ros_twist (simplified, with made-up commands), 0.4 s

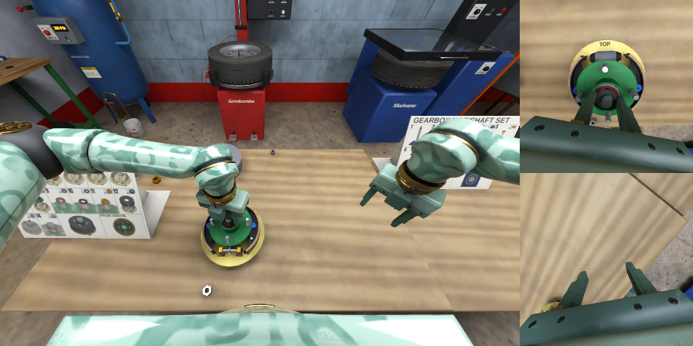R 337 -302 188, -1 0 -100, -72 -69 0, 68. L 346 86 135, 0 1 -100, -28 -96 -1, 37. Base. Head 0 50. Camera 132 0 583, 64 0 -77, 0 -100 0

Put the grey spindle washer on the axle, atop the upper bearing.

right_twist: {linear: {x: 0.000, y: 0.000, z: 0.000}, angular: {x: 0.00, y: 0.00, z: 0.00}}
right_gripper: {position: 0.068}
left_twist: {linear: {x: -0.001, y: 0.000, z: -0.002}, angular: {x: 0.00, y: 0.02, z: 0.00}}
left_gripper: {position: 0.052}
cmd_vel: {linear: {x: 0.000, y: 0.000}, angular: {z: 0.000}}
head: {pan: 0.00, tilt: 0.00}
